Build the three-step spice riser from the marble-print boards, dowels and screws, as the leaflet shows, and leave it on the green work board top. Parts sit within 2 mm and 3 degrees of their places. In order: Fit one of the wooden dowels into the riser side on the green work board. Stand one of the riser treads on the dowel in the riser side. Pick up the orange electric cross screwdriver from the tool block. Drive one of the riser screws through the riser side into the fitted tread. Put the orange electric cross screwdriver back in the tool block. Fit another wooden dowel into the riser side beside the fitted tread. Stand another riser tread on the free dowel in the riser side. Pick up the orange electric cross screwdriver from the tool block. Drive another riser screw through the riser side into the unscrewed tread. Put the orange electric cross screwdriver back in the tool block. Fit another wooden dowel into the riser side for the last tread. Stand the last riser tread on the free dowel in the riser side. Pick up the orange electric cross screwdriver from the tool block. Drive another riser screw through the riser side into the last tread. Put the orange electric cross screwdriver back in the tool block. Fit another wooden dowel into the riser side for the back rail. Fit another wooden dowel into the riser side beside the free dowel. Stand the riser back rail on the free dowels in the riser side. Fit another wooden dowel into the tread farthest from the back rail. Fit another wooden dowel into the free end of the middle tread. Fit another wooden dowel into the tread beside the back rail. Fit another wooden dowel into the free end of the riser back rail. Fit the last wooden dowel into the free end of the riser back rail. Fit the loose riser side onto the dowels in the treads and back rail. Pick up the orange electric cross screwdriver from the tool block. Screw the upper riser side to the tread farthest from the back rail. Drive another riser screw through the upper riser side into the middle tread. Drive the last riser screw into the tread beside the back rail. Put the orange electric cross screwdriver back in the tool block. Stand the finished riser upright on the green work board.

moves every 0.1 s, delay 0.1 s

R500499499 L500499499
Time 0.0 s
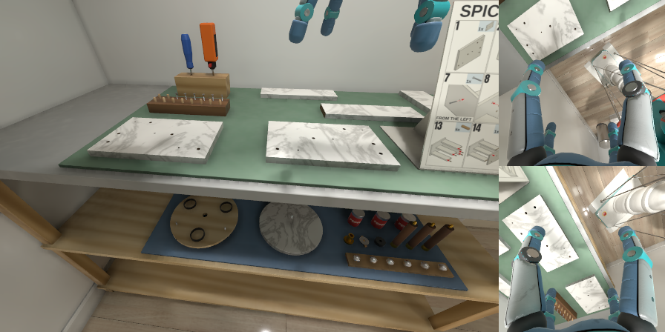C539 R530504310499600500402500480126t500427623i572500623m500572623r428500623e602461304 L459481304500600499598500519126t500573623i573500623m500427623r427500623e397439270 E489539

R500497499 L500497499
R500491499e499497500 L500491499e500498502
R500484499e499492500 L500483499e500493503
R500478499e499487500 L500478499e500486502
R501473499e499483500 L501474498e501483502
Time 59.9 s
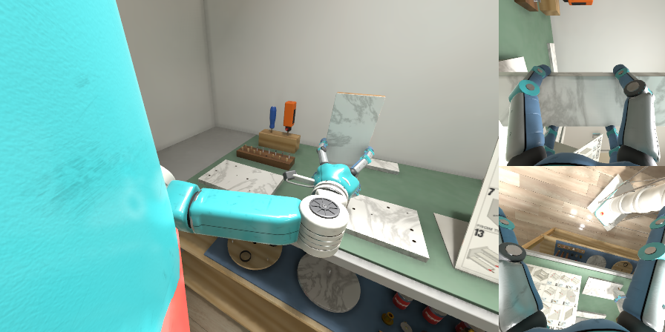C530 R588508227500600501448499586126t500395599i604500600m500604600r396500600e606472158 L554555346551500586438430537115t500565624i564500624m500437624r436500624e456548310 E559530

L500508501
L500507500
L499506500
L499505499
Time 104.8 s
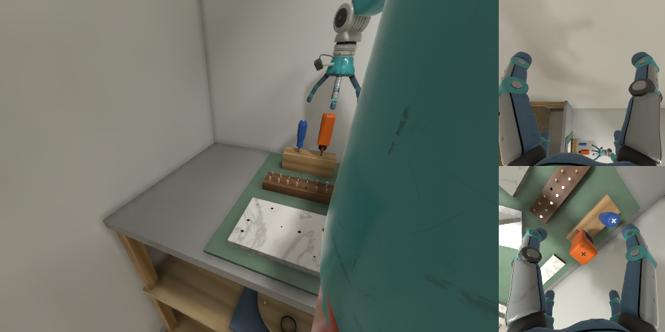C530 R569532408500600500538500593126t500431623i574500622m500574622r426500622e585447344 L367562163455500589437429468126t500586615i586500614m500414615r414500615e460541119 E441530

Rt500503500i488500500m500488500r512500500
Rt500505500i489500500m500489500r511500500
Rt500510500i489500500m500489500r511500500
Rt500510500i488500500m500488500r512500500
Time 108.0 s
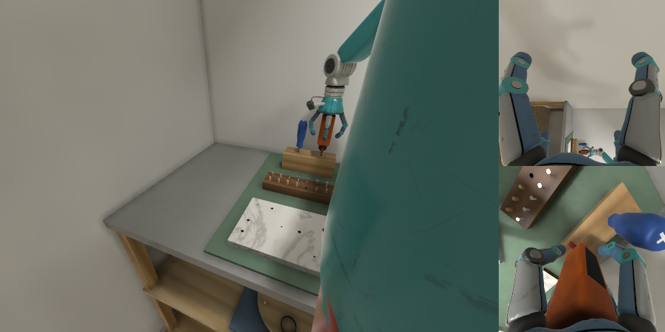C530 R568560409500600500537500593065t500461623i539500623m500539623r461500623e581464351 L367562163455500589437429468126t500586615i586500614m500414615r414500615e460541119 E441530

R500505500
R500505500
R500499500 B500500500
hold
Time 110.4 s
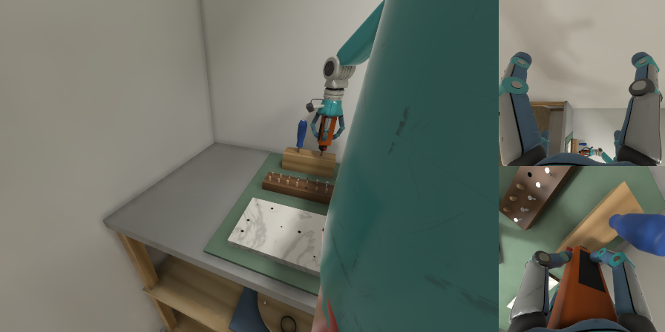C530 R568562408500600500537500593038t500474623i524500622m500525622r473500622e581465351 L367562163455500589437429468126t500586615i586500614m500414615r414500615e460541119 E441530

R500491500i454500455m500454457r548500457
R500481500t500537472i454500456
R501470500
R500462499
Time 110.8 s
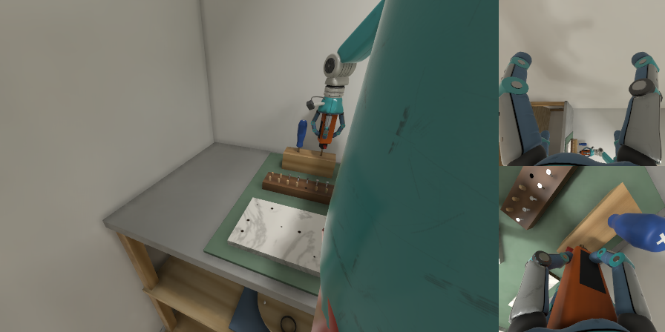C530 R568559408500600500537500593037t500475622i524500622m500525622r474500622e581463350 L367562163455500589437429468126t500586615i586500614m500414615r414500615e460541119 E441530

R500460499
R500463499
R500471500
R500480500
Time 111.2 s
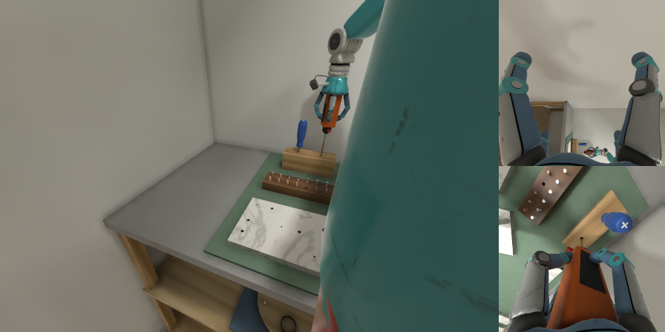C530 R569544408500600500538500593037t500475622i524500622m500525622r474500622e583453347 L367562163455500589437429468126t500586615i586500614m500414615r414500615e460541119 E441530

hold
hold
R500498500
hold
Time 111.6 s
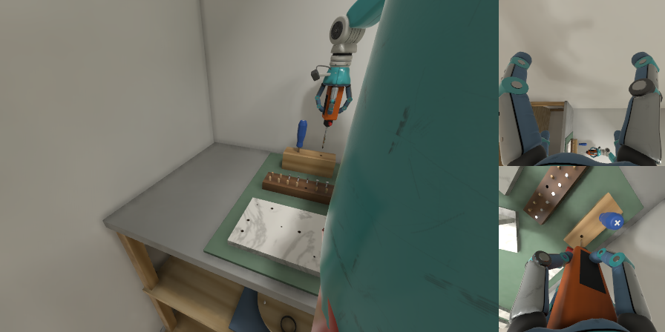C530 R568539408500600500537500593037t500475622i524500622m500525622r474500622e584451346 L367562163455500589437429468126t500586615i586500614m500414615r414500615e460541119 E441530

B498500498
B491500487
B481500471
R506497496500500501500 L503497499 B470500456
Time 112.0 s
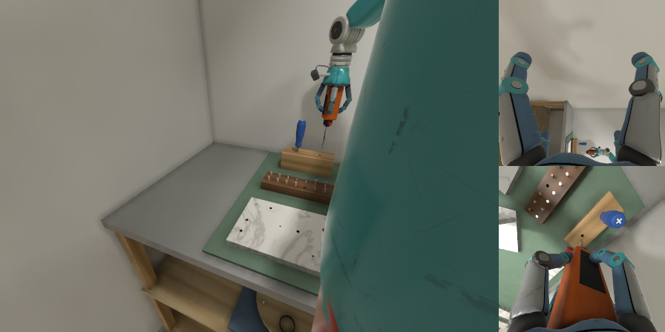C530 R568539409501600500538500593037t500475622i524500622m500525622r474500622e585451345 L367562163455501589437429468126t500586615i586500614m500414615r414500615e461541118 E441530

R506496496 B462499446
R504497498 B457498435
L499500501 B455498426
R501499500 B457499422
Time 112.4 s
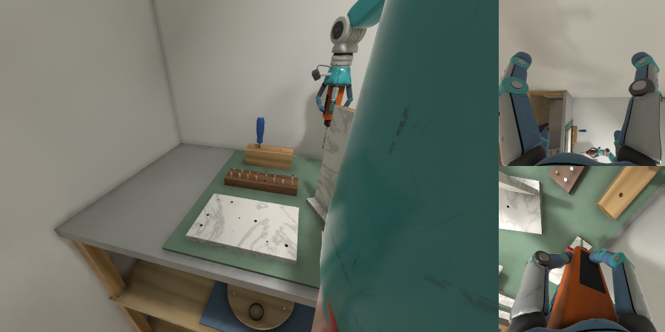C530 R569539408500600500538500593037t500475622i524500622m500525622r474500622e584451346 L367562163454500589437429468126t500586615i586500614m500414615r414500615e460541119 E441530

R501497498 B462498425
B471497435
B480497447
R497499502 B490498467
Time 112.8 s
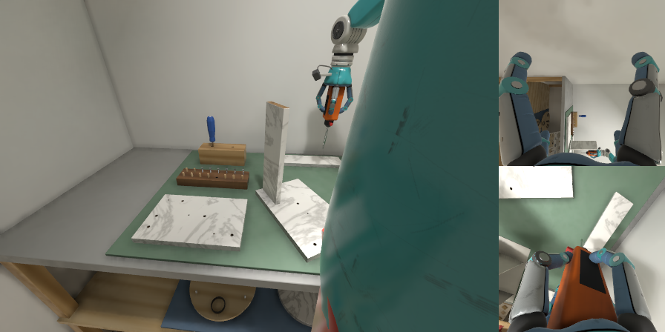C530 R569539408500600500537500593037t500475622i524500622m500525622r474500622e583451346 L367562163454500589437429468126t500586615i586500614m500414615r414500615e460541120 E441530

R497497500 L499500498
R496497500 L499500498
R497498501
Ri454501456r547501457 L501498499
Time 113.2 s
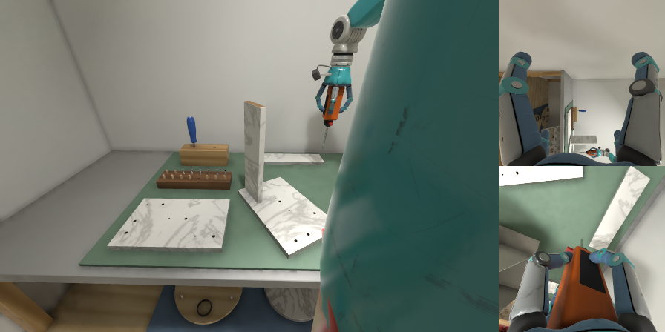C530 R569539408500600500537500593037t500475622i524500622m500525622r474500622e584451346 L367562163455500589437429468126t500586615i586500614m500414615r414500615e460541119 E441530

Ri454501456r547501457
Ri454501456r547501457
Ri454501457r547501457
Ri454501457r547501457
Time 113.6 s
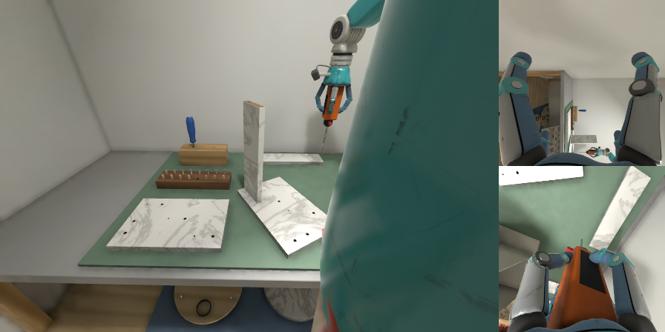C530 R568539409500600500537500593037t500475622i524500622m500525622r474500622e584451346 L367562163455500589437429468126t500586615i586500614m500414615r414500615e460541119 E441530

Ri454501457r547501457
R500498499i454502457r547502457 B500500500
R493498498500498500500i454502457r547502457
R484498497500495500500i454502457r547502457
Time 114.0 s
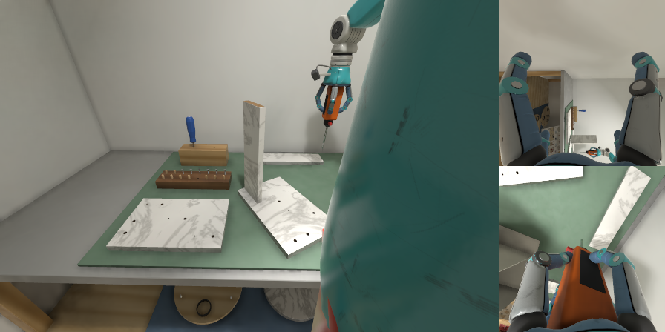C530 R568539409500600500537500593037t500475622i524500622m500525622r474500622e584451346 L367562163455500589437429468126t500586615i586500614m500414615r414500615e460541119 E441530

R470499495500490500500i454502457r547502457
R458500492500486500500i454502457r547502457
R450501491500484500500i454502457r547502457
R446501490500483500500i454502457r547502457
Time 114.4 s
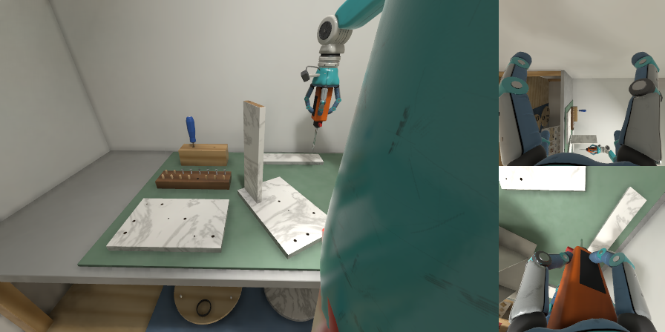C530 R556539406500600500524500597037t500475622i524500622m500525622r474500622e583452347 L367562163455500589437429468126t500586615i586500614m500414615r414500615e460541119 E441530

R443501490500482500500i454502457r547502457
R443501490500482500500i454502457r547502457
R443501490500481500500i454502457r547502457
R443501490500481500500i454502457r547502457
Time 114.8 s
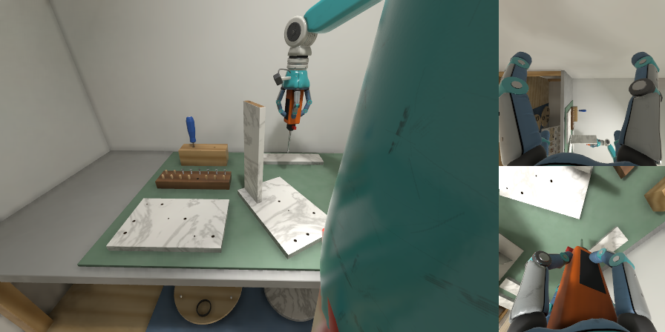C530 R532541402500600500498500600037t500475622i524500622m500525622r474500622e577460352 L367562163455500589437429468126t500586615i586500614m500414615r414500615e460541119 E441530

R441501490500481501500i454502457r547502457
R439501489500481501500i454502457r547502457
R440501489500481500500i454502457r547502457e459519509
R442501489500481500500i454502457r547502457
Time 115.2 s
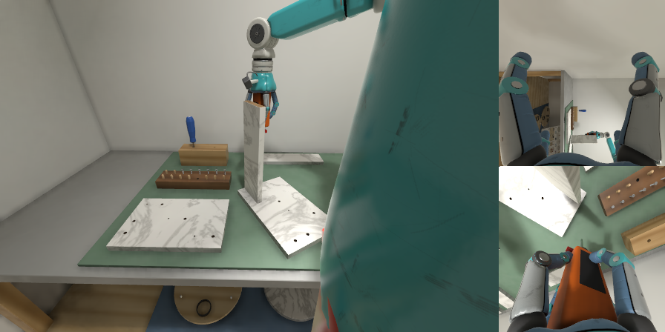C530 R506542398500600500469500595037t500475622i524500622m500525622r474500622e564470358 L367562163455500589437429468126t500586615i586500614m500414615r414500615e460541119 E441530

R444500490500482500500i454502457m501454456r547502457
R445501490500482500500i454502457r547502457
R448501490500483500500i454502457r547502457
R454500491500485501500i454502457r547502457
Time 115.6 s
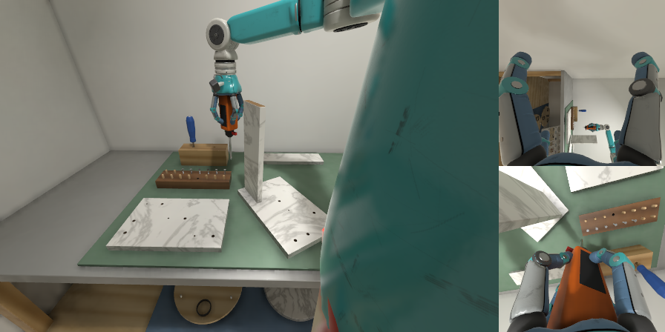C530 R481543394500600500444500583037t500475622i524500622m500525622r474500622e544477360 L367561163454500589437429468126t500586615i586500614m500414615r414500615e461541119 E441530

R467499493500489501500i454502457r547502457
R480499496500493500500i454502457r547502457
R491498498t500537473i454502457r547502457
Ri454502457m501453456r547502457
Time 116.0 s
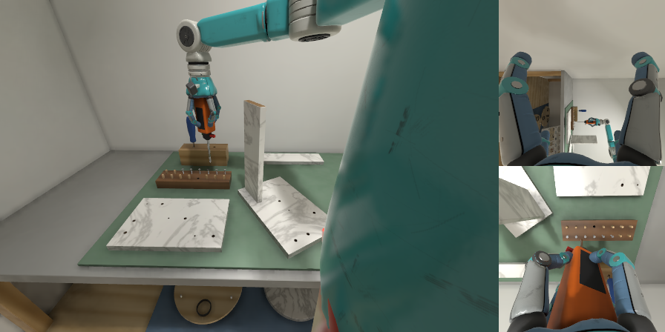C530 R466544391500600500431500572037t500475622i524500622m500525622r474500622e530481358 L367561163455500589437429468126t500586615i586500614m500414615r414500615e461541119 E441530

R501497500501500501500i454502457m501453456r547502457
Ri454502457m501453456r547502457
R501497499500500500500i454502457m501453456r547502457
Ri454502457m501453456r547502457
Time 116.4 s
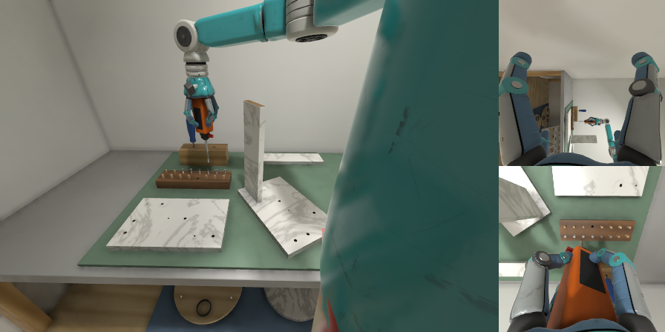C530 R465544391500600500430500572037t500475622i524500622m500525622r474500622e530481358 L367561163455500589437429468126t500586615i586500614m500414615r414500615e461541119 E441530

Ri454502457m501453456r547502457
Ri454502457m501453456r547502457
Ri454502457r547502457
Ri454502457r547502457
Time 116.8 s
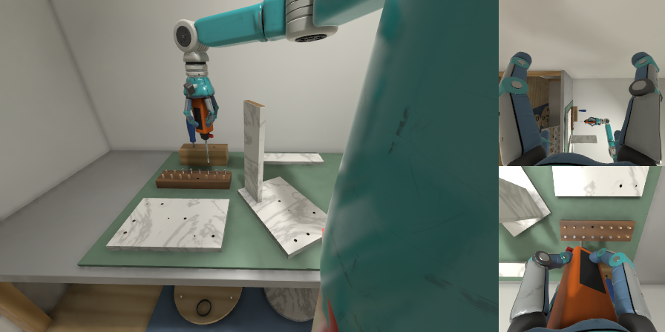C530 R465544391500600500430500572037t500475622i524500622m500525622r474500622e529481358 L367561163455500589437429468126t500586615i586500614m500414615r414500615e461541119 E441530

Ri454502457m501453455r547502457
Ri454502457m501453455r547502457
Ri454502457m501453455r547502457
Ri454502457m501453455r547502457
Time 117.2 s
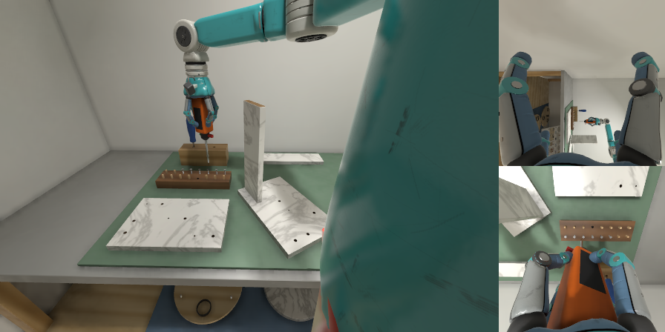C530 R465544391500600500430500572037t500475622i524500622m500525622r474500622e529481358 L367561163455500589437429468126t500586615i586500614m500414615r414500615e461541119 E441530

Ri454502457m501453455r547502457
Ri454502457m501453455r547502457
R501498499i454502457m501453455r547502457
R500501499i454502457m501453455r547502457
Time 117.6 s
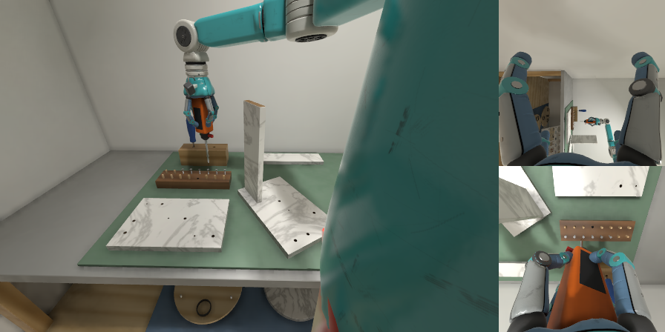C530 R465544391500600500430500572037t500475622i524500622m500525622r474500622e529481358 L367561163455500589437429468126t500586615i586500614m500414615r414500615e461541119 E441530

R499505500i453502457m501453455r547502457
R498510500i453503457m501453455r547503457
R497512500i454503457m501453455r547503457
R498511500i454503457m501453455r547503457
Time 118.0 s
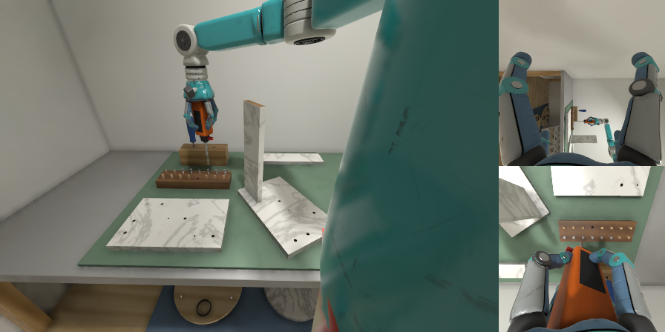C530 R464547391500600500430500572037t500475622i524500622m500525622r474500622e528483358 L367561163455500589437429468126t500586615i586500614m500414615r414500615e461541119 E441530

R499509500i454503457m501453455r547503457
R500507499501500500500i454503457m501453455r547503457
R501506499i454503457m501453455r547503457
R501506499t500536473i454503457m501453455r547503457
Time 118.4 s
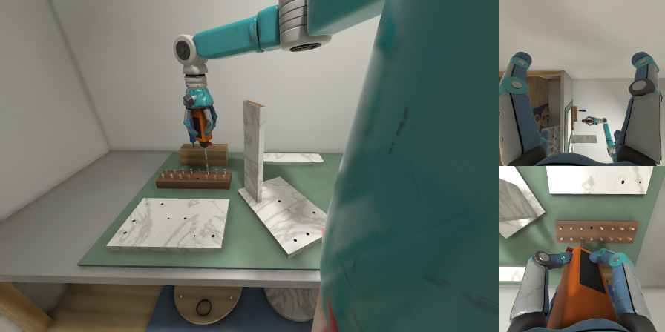C530 R463551392500600500430499572037t500475622i524500622m500525622r474500622e526485357 L367561163455500589437429468126t500586615i586500614m500414615r414500615e460541119 E441530

R501505500i454503457m501453455r547503457
Ri454503457m501453455r547503457
Ri454503457m501453454r547503457
Ri454503457m501453454r547503457
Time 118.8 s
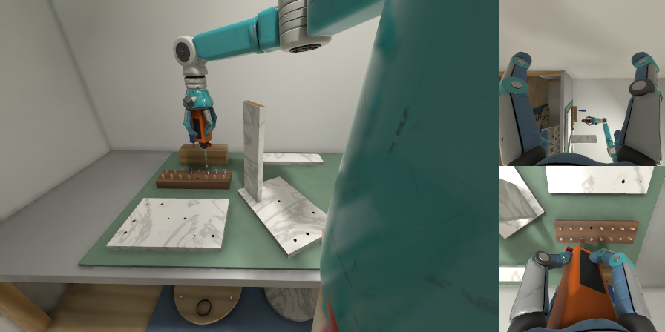C530 R463551392500600501430499572037t500475622i524500622m500525622r474500622e526485357 L367561163455500589437429468126t500586615i586500614m500414615r414500615e460541119 E441530

Ri454503457m501453454r547503457
Ri454503457m501453454r547503457
Ri454503457m501453454r547503457
Ri454503457m501453454r547503457
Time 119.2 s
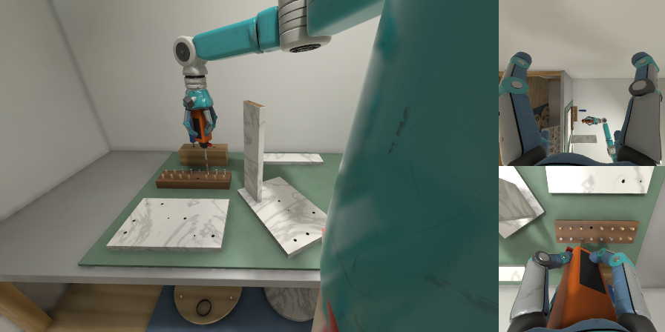C530 R463551392500600501430499571037t500475622i524500622m500525622r474500622e526485357 L367561163455500589437429468126t500586615i586500614m500414615r414500615e460541119 E441530

Ri454503457m501453454r547503457
R502506499i454503457m501453454r547503457
Ri454503457m501453454r547503457
R502507500i454503457m501453454r547503457
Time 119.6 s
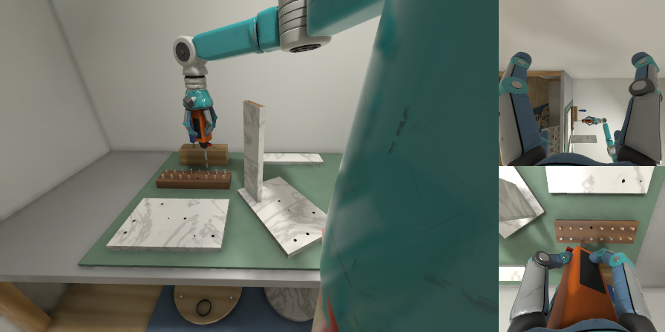C530 R463551392500600501430499571037t500475622i524500622m500525622r474500622e526485357 L367561163455500589437429468126t500586615i586500614m500414615r414500615e460541119 E441530

Rt500536474i454503457m501453454r547503457
Ri454503457m501453454r547503457
Ri454503457m501453454r547503457
Ri454503457m501453454r547503457
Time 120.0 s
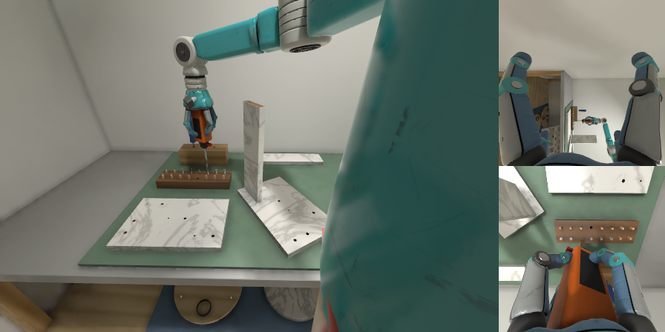C530 R463551392499600501430499571037t500475622i524500622m500525622r474500622e526485357 L367561163455500589437429468126t500586615i586500614m500414615r414500615e460541119 E441530

Ri453503457m501453454r547503457
Ri454503457m501453454r547503457
Ri454503457m501453454r547503457
Ri454503457m501453454r547503457
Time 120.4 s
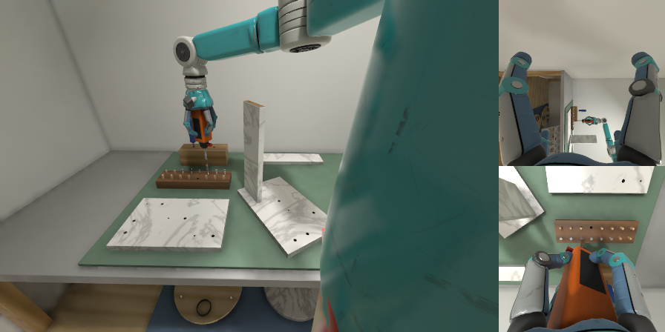C530 R463551392500600501430499571037t500475622i524500622m500525622r474500622e526485357 L367561163455500589437429468126t500586615i586500614m500414615r414500615e460541119 E441530

Ri454503457m501453454r547503457
Ri454503457m501453454r547503457
Ri453503457m501453454r547503457
Ri453503457m501453454r547503457
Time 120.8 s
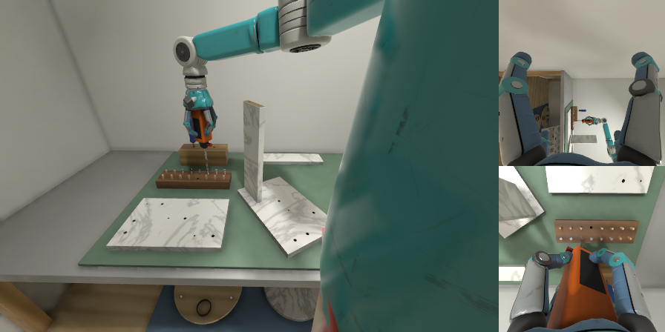C530 R463551392500600501430499572037t500475622i524500622m500525622r474500622e526485357 L367561163455500589437429468126t500586615i586500614m500414615r414500615e460541119 E441530

R502505499i454503457m501453454r547503457
R502498499i454503457m501453454r547503457
R502491500i454503457m501453453r547503457
R501481500i453503457m501453453r547503457e502490502
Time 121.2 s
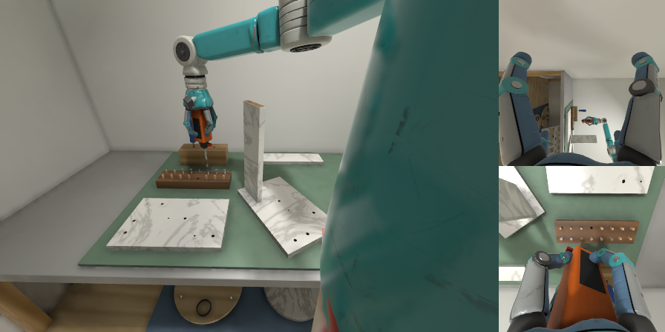C530 R463551391500600501430499571037t500475622i524500622m500525622r474500622e527485357 L367561163455500589437429468126t500586615i586500614m500414615r414500615e461541119 E441530

R500474499i453503457m501453453r547503457e503485502
R500474498i453503457m501453453r547503457
R501480499i453503457m501453453r547503457
R500488500i453503457m501453453r547503457
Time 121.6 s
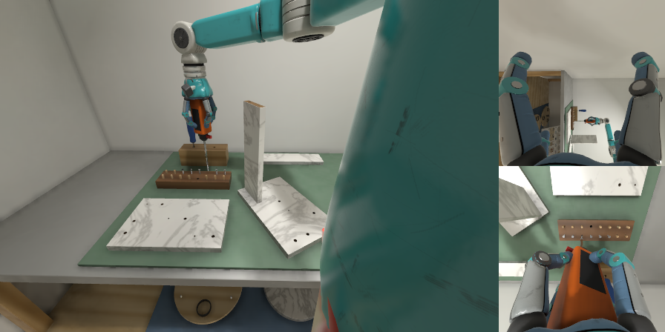C530 R463543391500600501430500572037t500475622i524500622m500525622r474500622e528480358 L367562163455500589437429468126t500586615i586500614m500414615r414500615e460541119 E441530

R501495500i453503457m501453453r547503457
Ri453503457m501453453r547503457
Ri453503457m501453453r547503457
Ri453503457m501453453r547503457
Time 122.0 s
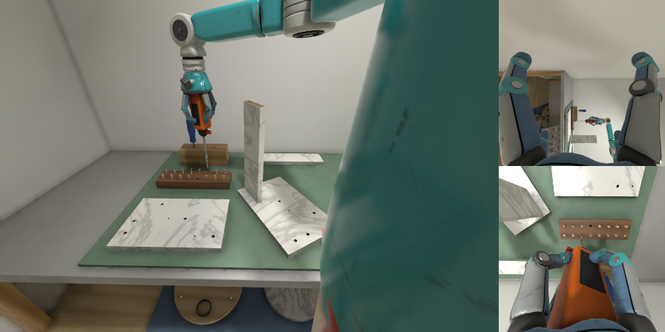C530 R463541391500600501430500572037t500475622i524500622m500525622r474500622e528479358 L367561163455500589437429468126t500586615i586500614m500414615r414500615e461541119 E441530

Ri453503457m501453453r547503457
Ri453503457m501453453r547503457
Ri453503457m501453453r547503457
R501498497i453503457m501453453r547503457 L504499501
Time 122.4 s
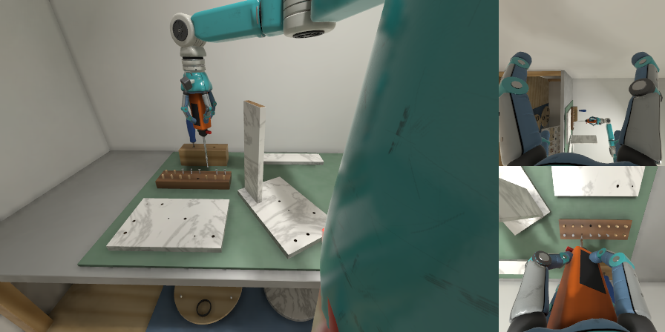C530 R463541391500600501430500572037t500475622i524500622m500525622r474500622e528479358 L367562163455500589437429468126t500586615i586500614m500414615r414500615e461541119 E441530

R503498490i453503457m501453453r547503457 L511499507
R505497480i453503457m501453453r547503457 L521499514
R509497467i453503457m501453453r547503457 L532499521
R512497456i453504457m501453453r547503457 L536498523
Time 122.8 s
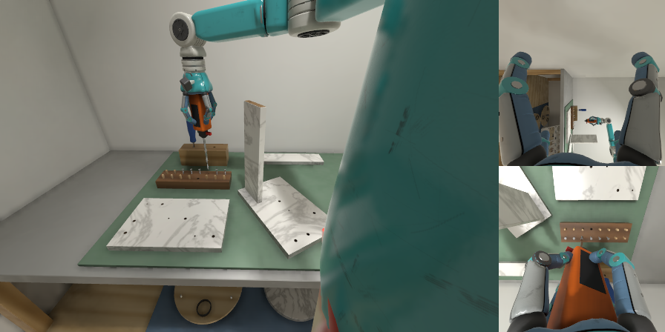C530 R464541387500600501430500572037t500475622i524500622m500525622r474500622e532479359 L372562166454500589437429468126t500586615i586500614m500414615r414500615e466542119 E441530

R513497448i453504457m501453453r547503457 L530498519
R513498446i453504457m501453453r547503457 L520499513
R513499446i453504457m501453452r547504457 L509500506
R512498448i453504457m501453452r547504457 L502499501
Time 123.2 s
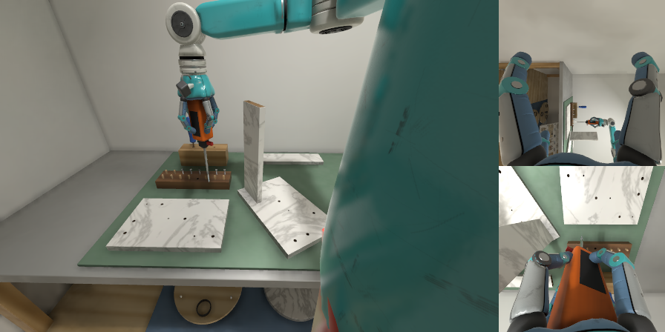C530 R469541366500600501430499572037t500475622i524500622m500525622r474500622e542477360 L384561175454500589437429468126t500586615i586500614m500414615r414500615e478543120 E441530

R513498446i453504457m501453452r547504457e505496500
R513498446i453504457m501453452r547504457e502497500
R513498448i453504457m501453452r547504457e499500500
R511498456500500499500i453504457m501453452r547504457
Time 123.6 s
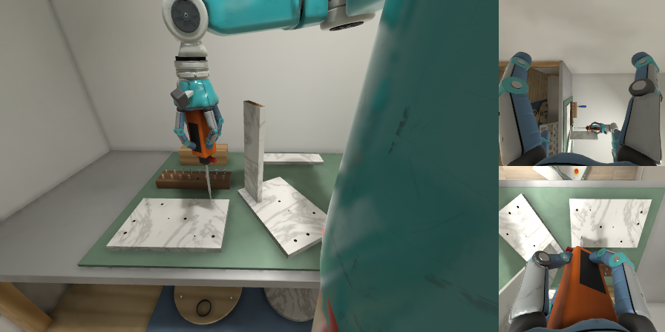C530 R475541343500600501430499572037t500475622i524500622m500525622r474500622e545476360 L384561175455500589437429468126t500586615i586500614m500414615r414500615e478543120 E441530

R507498470i453504457m501453452r547504456
R504498482i453504457m501453452r547504456
Ri453504457m501453452r547504457
R501498498t500535475i453504457m501453452r547504457
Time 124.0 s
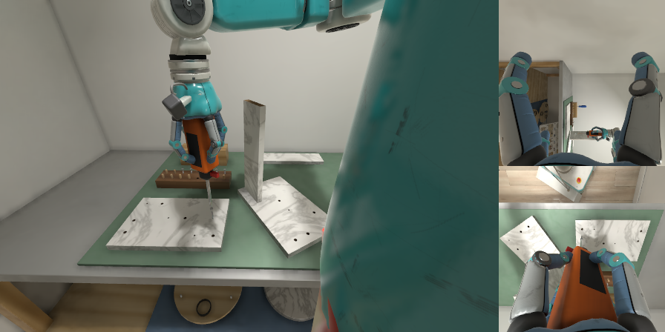C530 R478540329500600501430500572037t500475622i524500622m500525622r474500622e543477360 L384561175455500589437429468126t500586615i586500614m500414615r414500615e478543120 E441530

Ri453504457m501453452r547504457
Ri453504457m501453452r547504457
Ri453504457m501453452r547504457
Ri453504457m501453452r547504457
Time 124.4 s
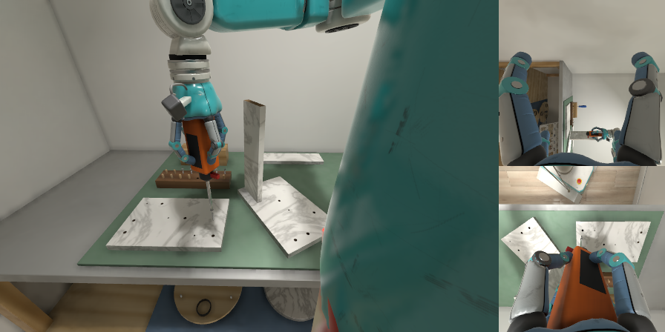C530 R478540328500600500430500572037t500475622i524500622m500525622r474500622e543477360 L384561175455500589437429468126t500586615i586500614m500414615r414500615e478543120 E441530

Ri453504457m501453452r547504457
Ri453504457m501453452r547504457 L500500499
Ri453504457m501453452r547504457
Ri453504457m501453452r547504457
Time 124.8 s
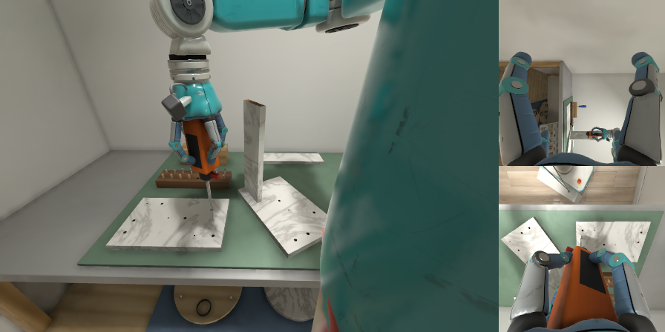C530 R478540328500600500430500572037t500475622i524500622m500525622r474500622e543477360 L384561175455500589437429468126t500586615i586500614m500414615r414500615e478543120 E441530

Ri453504457m501453452r547504457
Ri453504457m501453452r547504457
Ri453504457m501453452r547504457 B493500500
Ri453504458m501453452r547504457 B478500500
